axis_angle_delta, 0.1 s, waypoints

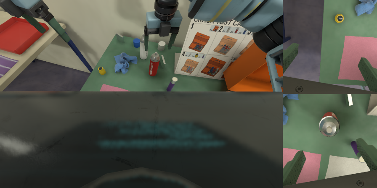R 484 -73 228, 1 0 -100, 11 -99 0, 94. L 465 319 300, 7 -4 -100, -42 -91 0, 110. Base. Head 0 66. Camera 126 0 521, 41 0 -91, 0 -100 0

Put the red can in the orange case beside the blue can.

right position: 2.2 -0.1 -5.6; rotation: -0.60 0.04 -0.80 0.2; gripper: 8.1
left position: 0.0 0.0 0.0; rotation: 0.20 0.00 0.98 0.6
base: 0.0 0.0 0.0
head: 0.2 -0.2
